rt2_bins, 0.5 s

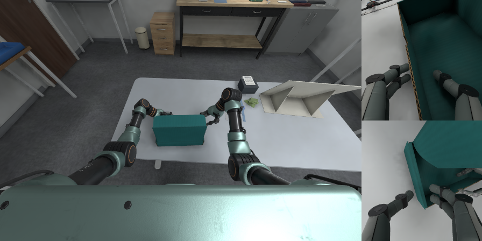R 513 -148 107, -6 40 -91, 15 91 39, 31, tips 0 -25 145, 12 23 147, -12 24 147. L 561 64 26, -2 -68 -73, -94 27 -22, 44, tips 0 31 145, 12 -31 147, -12 -30 147. Base. Head 0 57. Camera 120 0 741, 54 0 -84, 0 -100 0

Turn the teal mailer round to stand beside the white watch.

0 132 135 99 115 108 154 191 128 128 128 128 128 128 128 128 128 128 128 128 128 128 128 156 128 128 128 128 128 128 128 128 128 128 128 128 128 128
